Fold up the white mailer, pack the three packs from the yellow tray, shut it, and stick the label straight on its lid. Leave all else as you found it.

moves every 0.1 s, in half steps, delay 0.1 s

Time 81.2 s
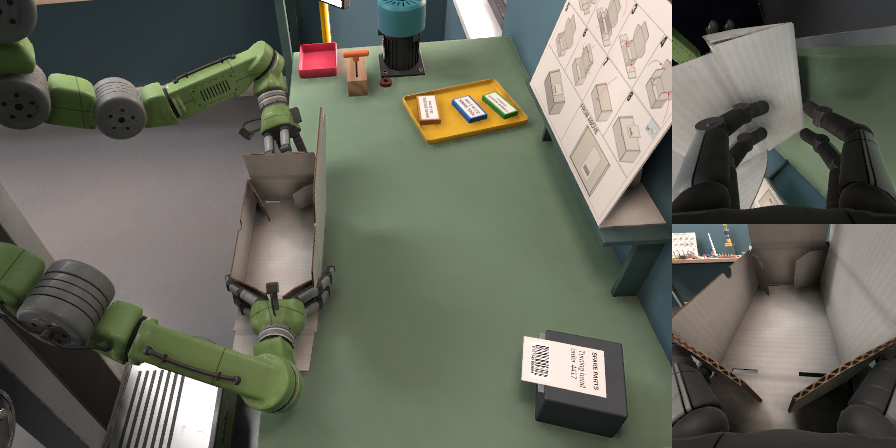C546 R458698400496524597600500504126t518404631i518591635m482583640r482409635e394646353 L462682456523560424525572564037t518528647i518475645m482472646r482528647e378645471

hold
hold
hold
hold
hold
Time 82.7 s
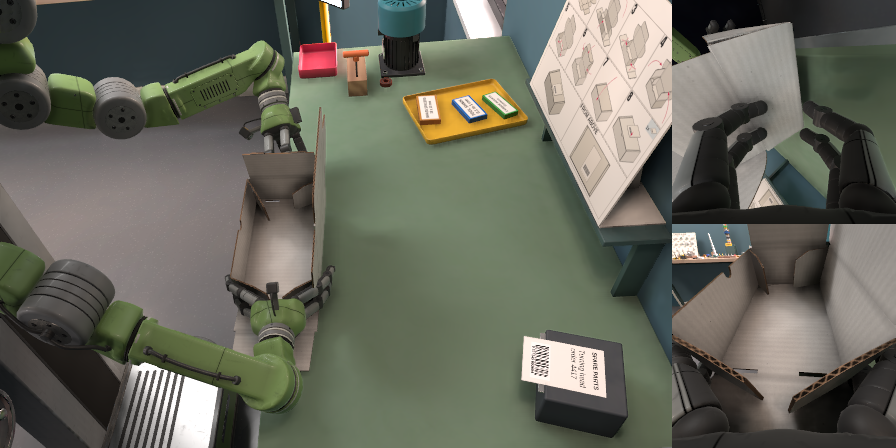C546 R458698400496524597600500504126t517404631i518592635m482583640r482409635e394646353 L462682456523560424525572564038t518528647i518474644m482472646r482528647e378645471

Li500461501
Li500461502
Li500462502
hold
hold
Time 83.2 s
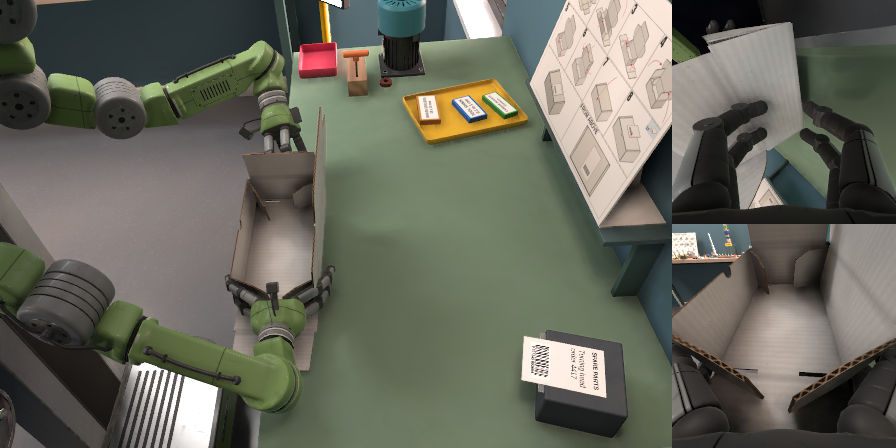C546 R458698400496524597600500504126t517404631i518591635m482583640r482409635e394646353 L462682456523560424525572564038t518528647i518474644m482472646r482528647e378645471

Li500463502
hold
hold
Li500464503
hold
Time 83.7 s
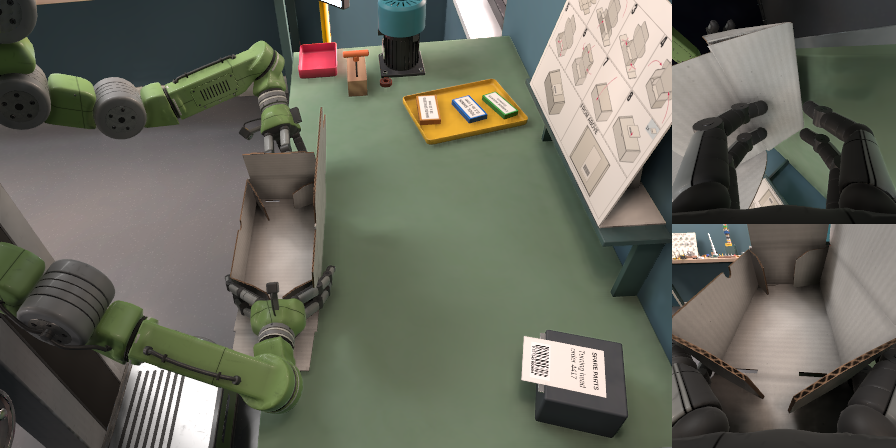C546 R458698400496524597600500504126t517404631i518592635m482583640r482409635e394646353 L462682456523560423525572564038t518528647i518474644m482472646r482528647e378645471

Li500465503
hold
hold
hold
Li500464503
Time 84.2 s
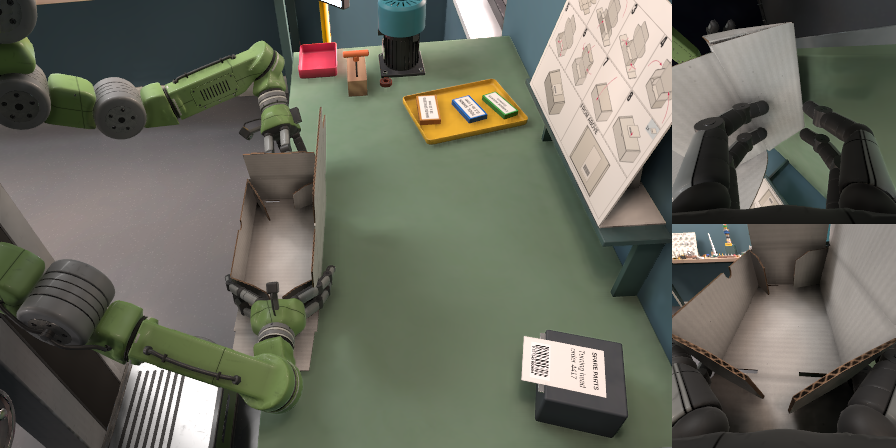C546 R458698400496524597600500504126t517404631i518592634m482583640r482409635e394646353 L462682456523560423525572564037t518528647i518475644m482472646r482528647e378645471

hold
hold
hold
Li500464503
hold
